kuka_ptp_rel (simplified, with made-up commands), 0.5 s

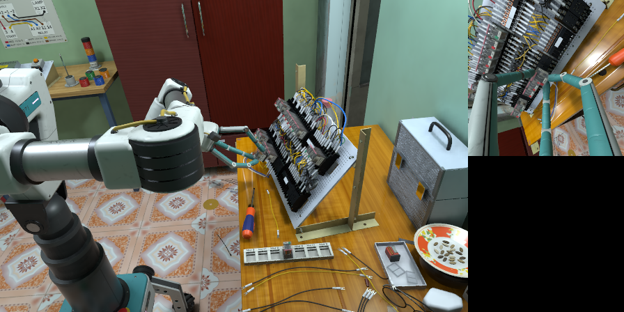R joints 98 11 -99 114 -145 89 99, 583 122 117, 79 11 -61, -60 -10 -79, 19, tips 0 -30 199, 7 5 199, -7 5 200. Torso joints 264. Base. Camera 563 -655 672, -4 82 -57, 99 -2 -11

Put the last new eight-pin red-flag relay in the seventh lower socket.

PTP_REL {A1 -1.29, A2 1.57, A3 -1.25, A4 -1.36, A5 -3.07, A6 -4.84, A7 -1.00}
GRIP(4.0)
